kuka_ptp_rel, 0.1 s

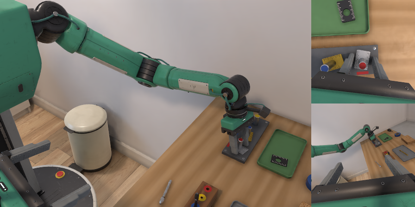R joints 49 30 -26 104 -73 73 -24, 579 -70 326, -1 96 -27, 97 -5 -22, 110. L joints 38 41 -18 77 -133 89 -4, 696 483 27, 29 -5 -96, -16 -99 1, 47. Torso joints 556. Camera 930 -228 734, -51 61 -61, 77 64 0

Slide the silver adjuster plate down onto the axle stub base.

R: PTP_REL {A1 -0.01, A2 0.03, A3 0.02, A4 0.07, A5 0.00, A6 -0.01, A7 0.03}
L: PTP_REL {A1 0.23, A2 0.50, A3 0.15, A4 1.12, A5 0.26, A6 0.56, A7 0.48}
L: GRIP(47.4)
